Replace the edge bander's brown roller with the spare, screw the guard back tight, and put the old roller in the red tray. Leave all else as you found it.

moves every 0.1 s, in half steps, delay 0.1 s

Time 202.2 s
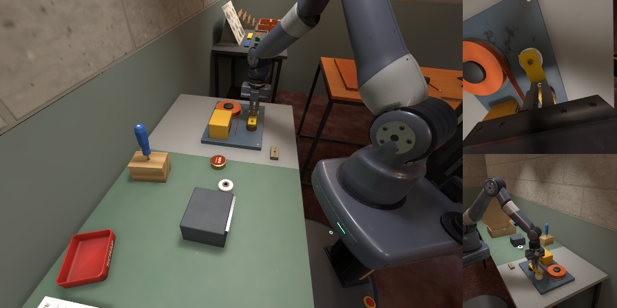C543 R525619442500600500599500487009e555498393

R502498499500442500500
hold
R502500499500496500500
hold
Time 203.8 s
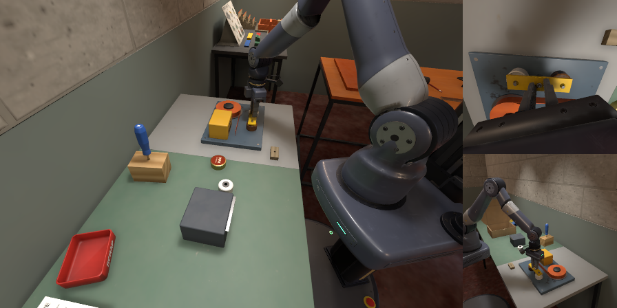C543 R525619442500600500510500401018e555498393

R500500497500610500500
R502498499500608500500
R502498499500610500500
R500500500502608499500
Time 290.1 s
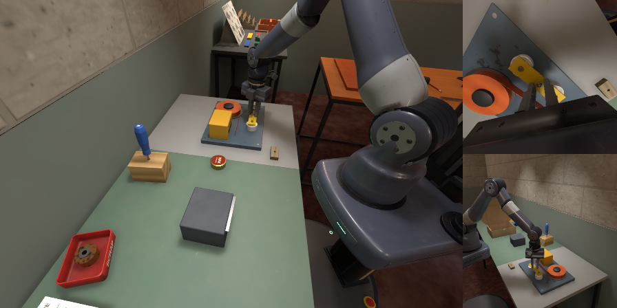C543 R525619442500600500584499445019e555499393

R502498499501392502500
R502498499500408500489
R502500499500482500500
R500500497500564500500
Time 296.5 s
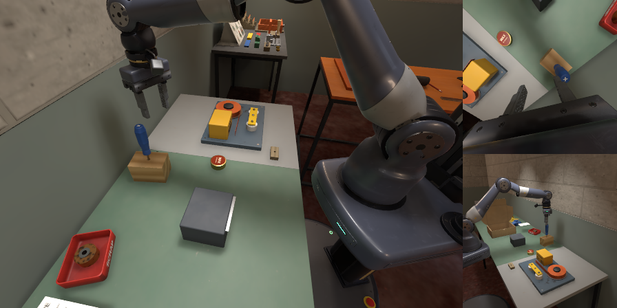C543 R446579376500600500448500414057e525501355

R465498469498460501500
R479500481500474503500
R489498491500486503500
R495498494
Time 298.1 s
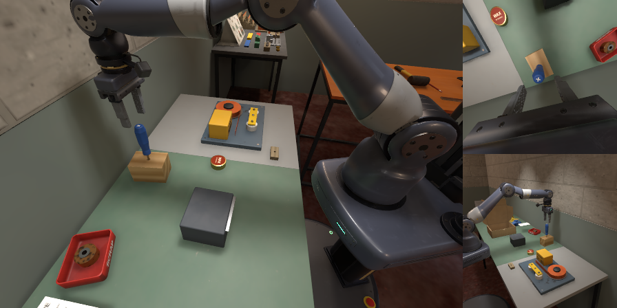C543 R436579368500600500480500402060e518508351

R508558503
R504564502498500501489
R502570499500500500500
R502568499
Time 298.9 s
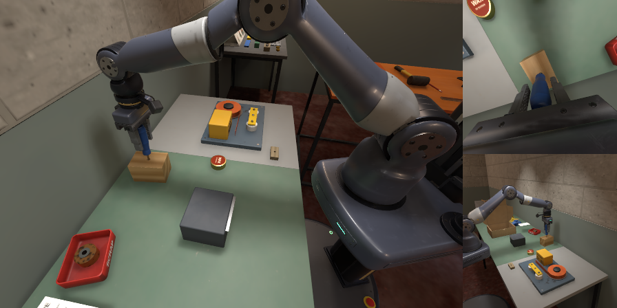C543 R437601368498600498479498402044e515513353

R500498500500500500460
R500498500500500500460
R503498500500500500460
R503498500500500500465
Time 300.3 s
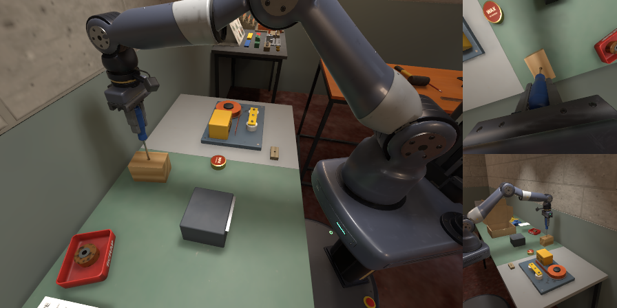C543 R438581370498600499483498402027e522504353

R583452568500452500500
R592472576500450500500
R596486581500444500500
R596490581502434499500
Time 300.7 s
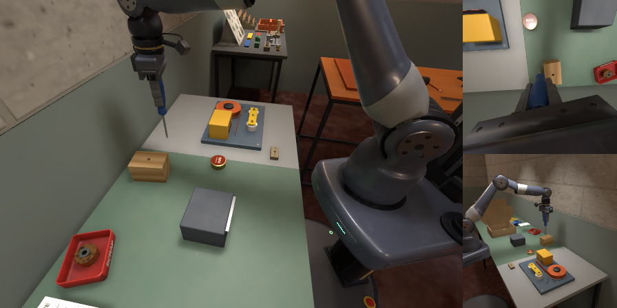C543 R454572383498600498513498401027e532494357

R596494581502428499500
R595496579502428499500
R596498581500430500500
R599498581500430500500
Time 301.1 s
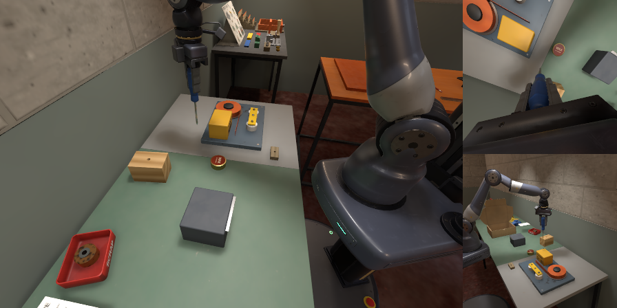C543 R475571400500600498561499420027e545486362

R596500581503430500500
R594504578503428500500
R594512578500430500500
R594518578500434500500
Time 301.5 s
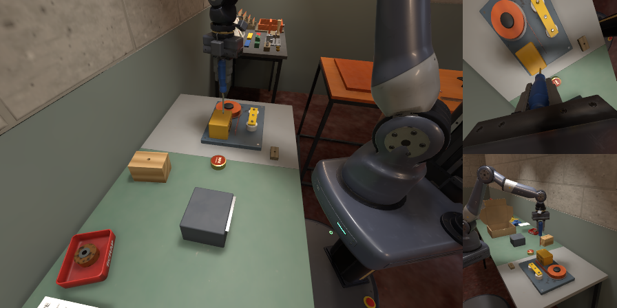C543 R499572420500600499595499469027e557482369

R591530577501438502500
R586540571503444500500
R570540556503454500500
R551536540500462500500
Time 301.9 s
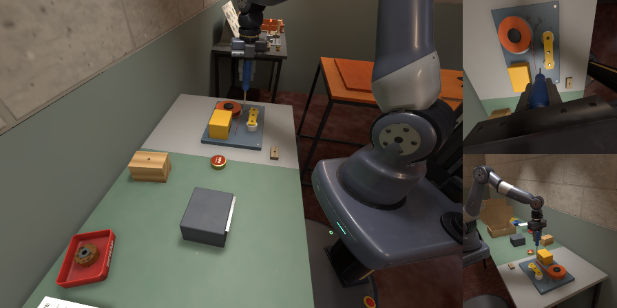C543 R516579435500600500600500508027e562483375

R534524526500472500500
R520516517501482502500
R511508506500490500500
R505502503
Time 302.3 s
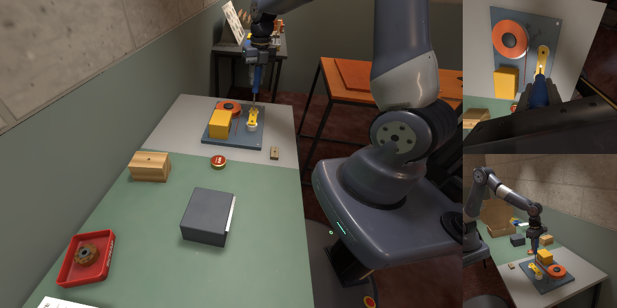C543 R524585442500600500595500530027e564485380

hold
hold
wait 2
R500500497
R499500496
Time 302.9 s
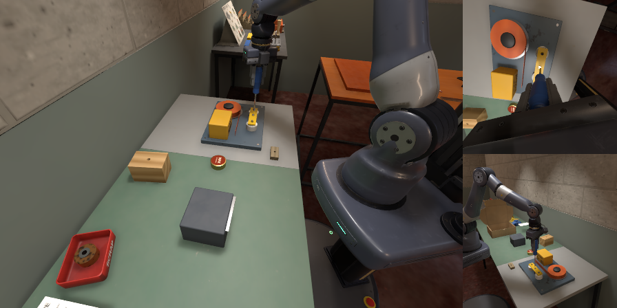C543 R525585442500600500595500531027e564485381

hold
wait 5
R499500498
R499506498
R499510498
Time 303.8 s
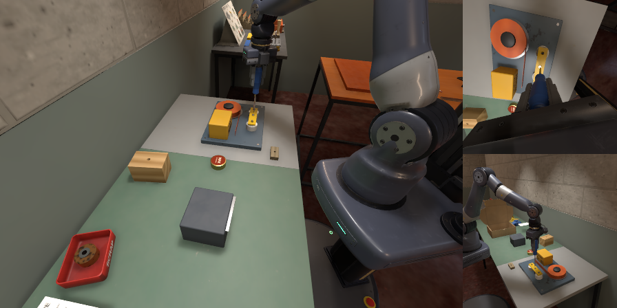C543 R525585442500600500595500531027e563485381

R500510497503500500500
R500508497
R500508497
R500510500
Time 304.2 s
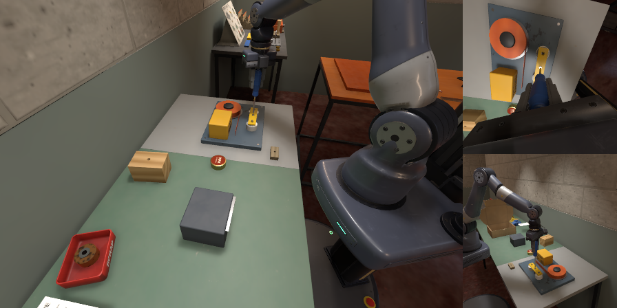C543 R524588442500600501595499531027e563486381

R500508500
R502498499
hold
hold
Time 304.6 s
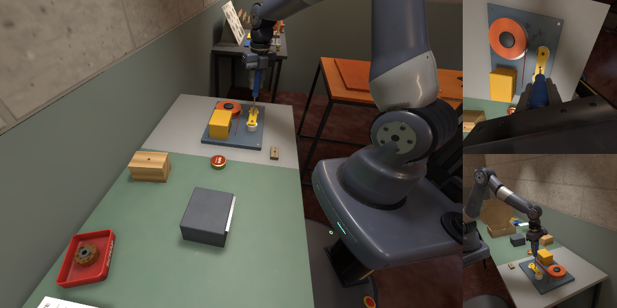C543 R524588442500600501595499531027e563486381

hold
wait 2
R500500500500510500500
R500502500500524500500
R500504500500544500500
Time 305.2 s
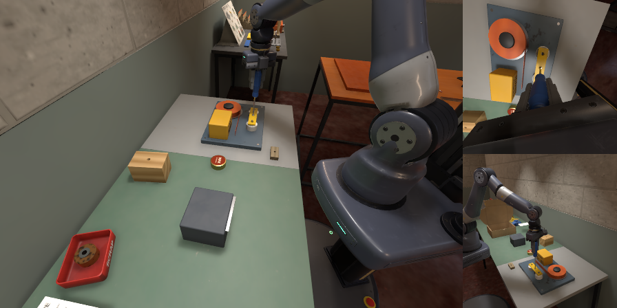C543 R524589442500600501596500528027e563486381

R502506499500560500500
R502506499500570500500
R502506499500578500500
R502506499499582498500
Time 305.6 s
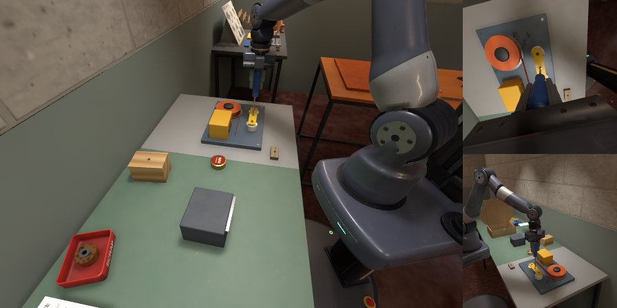C543 R525589442500600501598500480027e563486381

R502506499499582498500
R502506499499582498500
R503506497500582500500
R503506497500582500500
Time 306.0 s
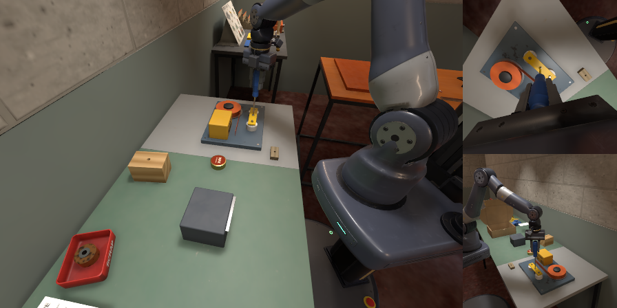C543 R525589442501600500573500432027e563486382

R503506497499582498500
R502506496499580498500
R502506496499582498500
R502506496499582498500
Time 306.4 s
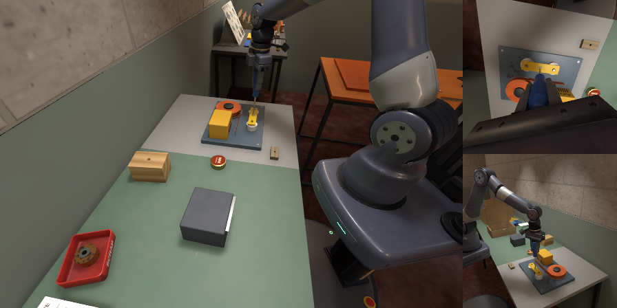C543 R525589442500600500521500402027e563486381

R502506496497580500500
R502506496498570501500
R502506496499560498500
R502506496499554498500
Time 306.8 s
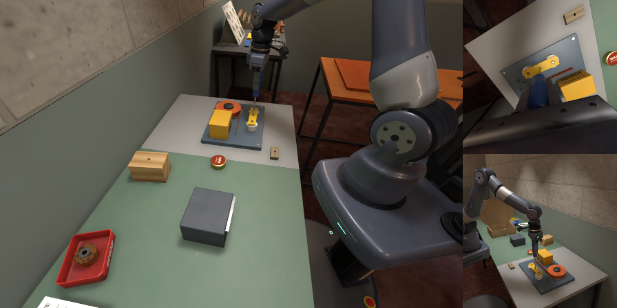C543 R525589442500600500464500407027e563486381

R502506496497552500500
R502506496497554500500
R502506496499554498500
R500506494499554498500
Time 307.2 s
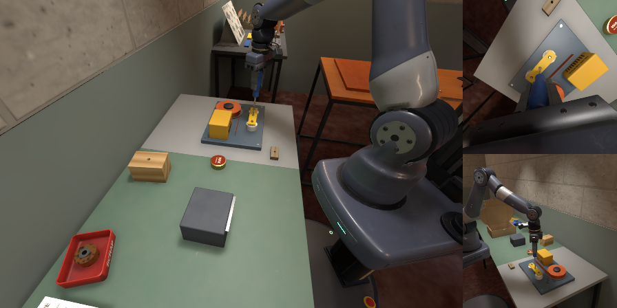C543 R525589442500600500431500428027e563486381

R502506496497554500500
R502506496497554500500
R502506496497554500500
R500506494499556498500
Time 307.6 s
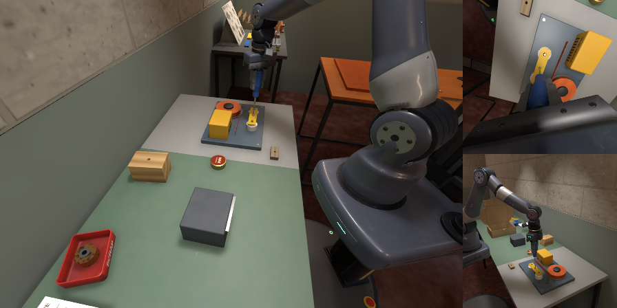C543 R525589442500600500408500460027e563486381

R500506494499554498500
R502506496498542501500
R502506496498530501500
R500506497499524498500
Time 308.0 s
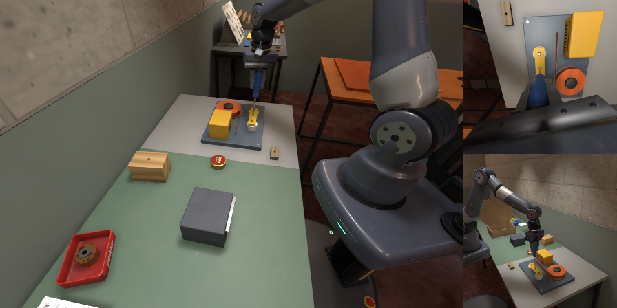C543 R525589442500600500400500493027e563486381

R500506497499522498500
R500506497498522501500
R500498500500498500500
hold
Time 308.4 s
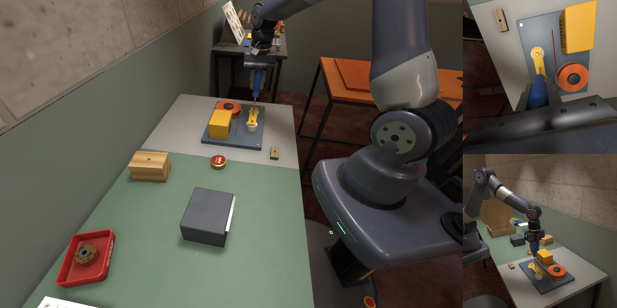C543 R525589441500600500400500506027e563486381

hold
hold
hold
R502482499
R497462497
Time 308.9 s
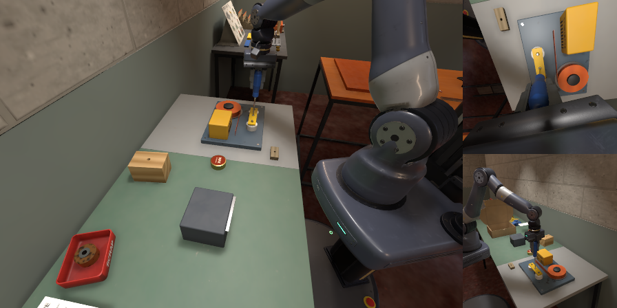C543 R525588442500600500400500502027e563486381

R484452485500492500500
R465452469500484500500
R443454449500474500500
R427460437500468500500
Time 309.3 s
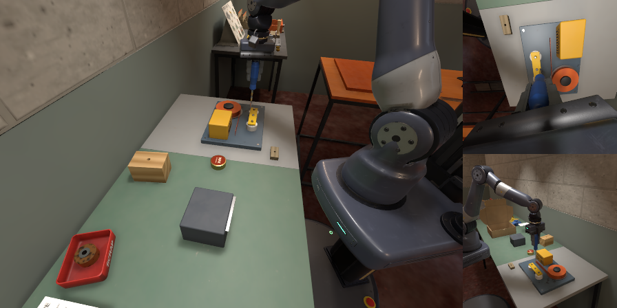C543 R519578437500600501400500494027e564483376

R418470430500468500500
R415478426500470500500
R413486424498464501500
R413490427498454501500
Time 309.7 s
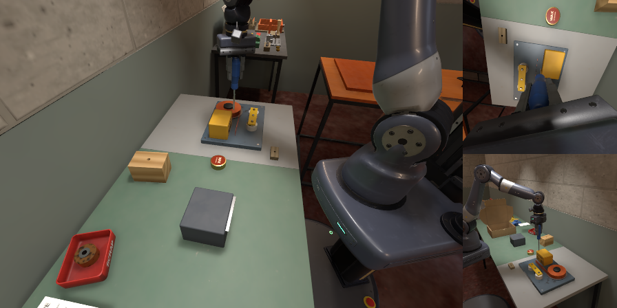C543 R501572422500600501405501470027e558482369

R412494426498452501500
R415496426498458501500
R413498424498458501500
R413500427500458500500
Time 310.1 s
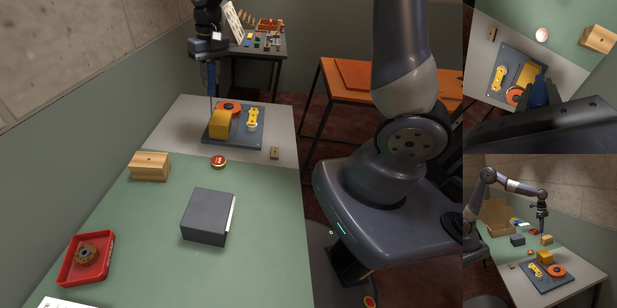C543 R481571405500600500421500439027e550484364

R413504427500458500500
R415506426498456501500
R415510426500458503500
R416514427500462503500
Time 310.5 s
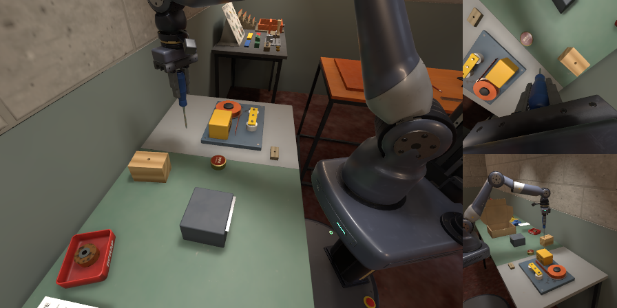C543 R462572389500600500445500417027e538490359

R417524429498464501500
R422532435500468500500
R435534443500472500500
R451530455498476501500
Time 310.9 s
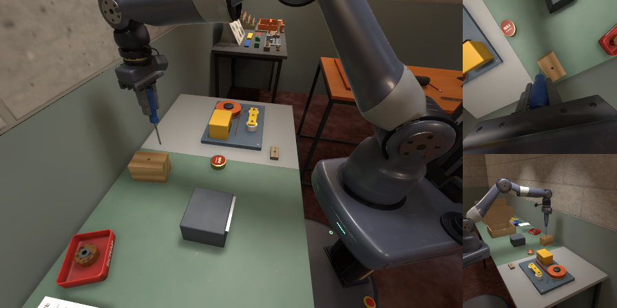C543 R444578374500600500469500405027e525500354

R468522472500484503500
R483514483500490503500
R492506491500494500500
R496500495
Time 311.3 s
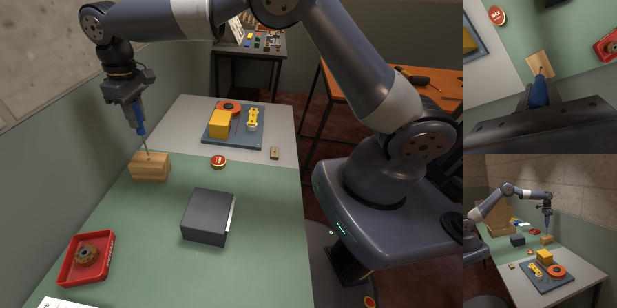C543 R437583368500600500480500402027e519508352

R499498498
hold
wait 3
R504498502
R505498503
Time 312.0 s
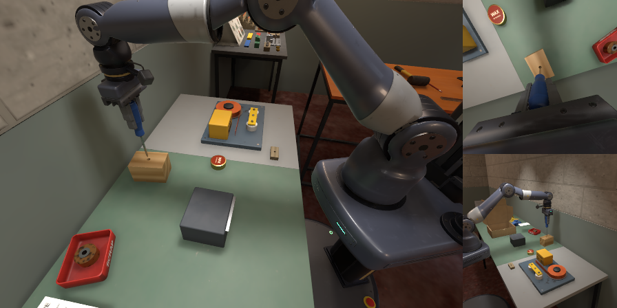C543 R436583368500600500480500402027e518509351

hold
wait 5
R502500499
R502506499
R500510497
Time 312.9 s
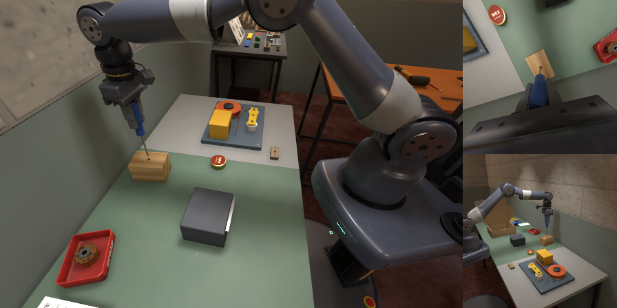C543 R437583368500600500480500402027e518508352

R502510499498504501500
R502508499498512501500
R503508500500516500500
R503508500502524499500
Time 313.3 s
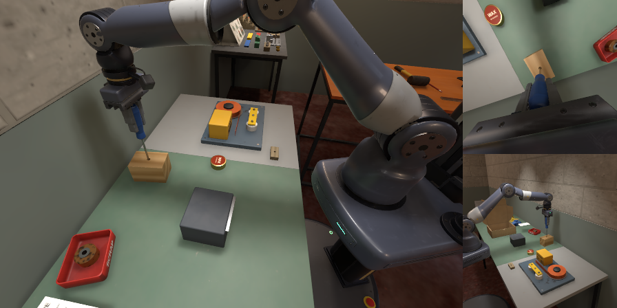C543 R437586368500600499476499403027e518509352

R503506500500542500500
R502504499501560502500
R502504499501568502500
R502506499500568500500
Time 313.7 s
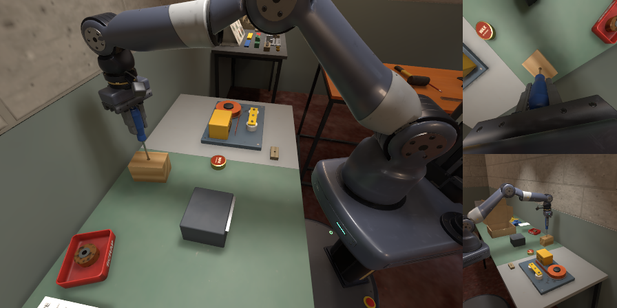C543 R437588368500600500448500415027e517509352

R500506500500568500500
R500504500500560500500
R502500499500536500500
R503498500
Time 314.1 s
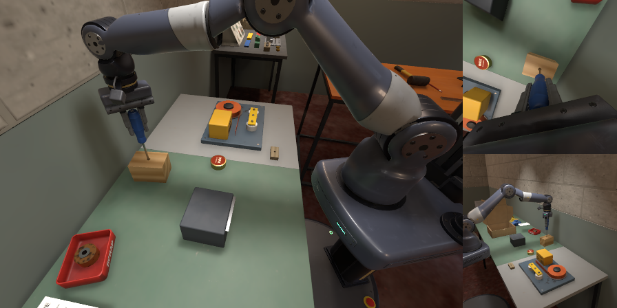C543 R436589368500600500413500450027e517510351

hold
hold
R503518500
R503538500
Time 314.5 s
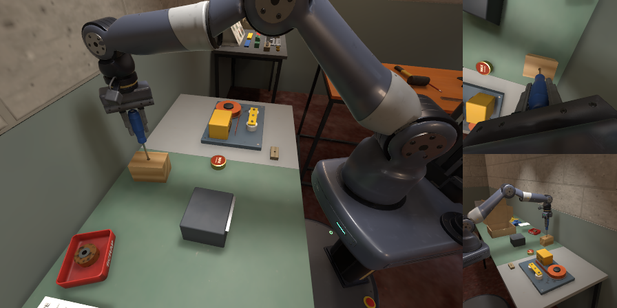C543 R436590368499600500411500454027e517510351

R502546499
R503542500
R503530500
R501516502500500500519
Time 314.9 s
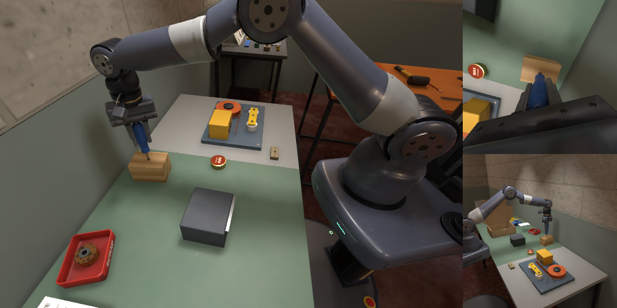C543 R437600368500600500411500454027e515513352

R503506500
hold
hold
hold
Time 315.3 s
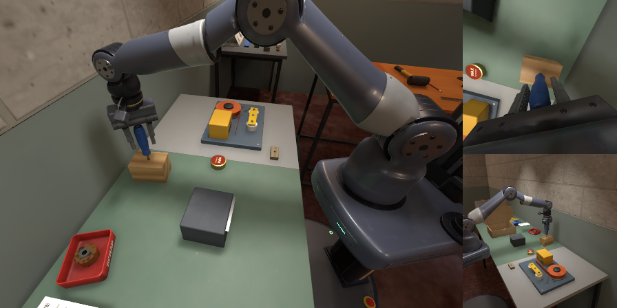C543 R436601368500600500411500454046e514514352

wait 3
R502452499
R502404499
R505382496
R512394492501500502504
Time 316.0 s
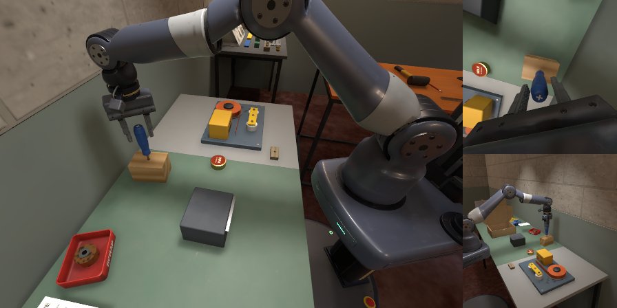C543 R436591368500600500411500454046e516510351

R518426484507500515500
R526456478516500528504
R536476471520500535500
R541484465520500538504
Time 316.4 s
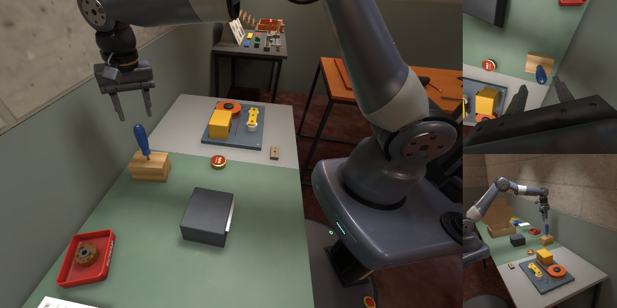C543 R440574364489599506411493454054e527496347

R542486463520500538500
R544486465519500537504
R542486466519500537500
R542484463517500538504
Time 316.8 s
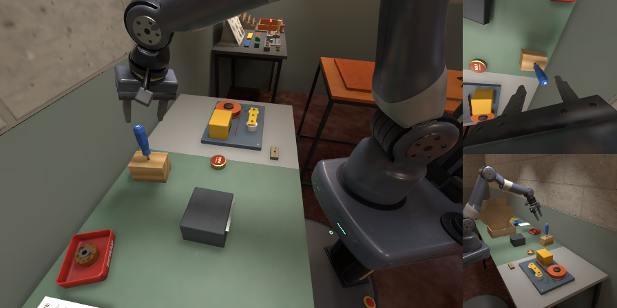C543 R449571357461590521416475452062e546481340

R539486466515498535500
R539486469513498534500
R526490478510500523500
R511494488
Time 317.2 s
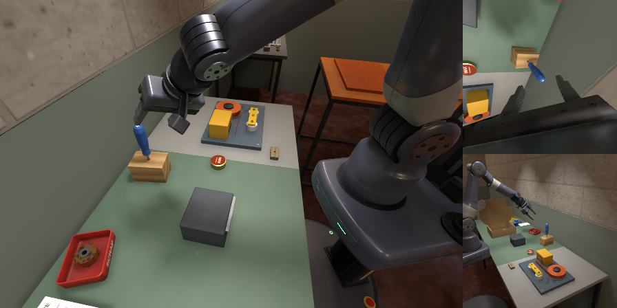C543 R457568349439573530426459447066e560475335

R502500499500500503500
hold
hold
hold
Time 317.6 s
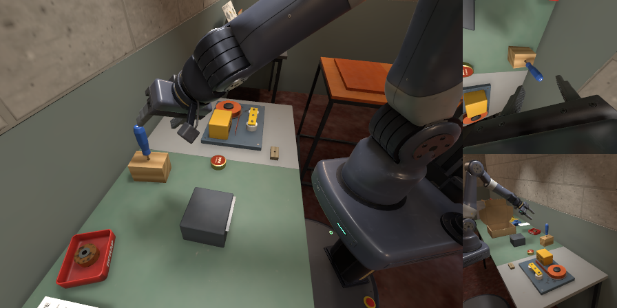C543 R459568347435569531428456446066e562474334

hold
hold
R498498501
hold
hold
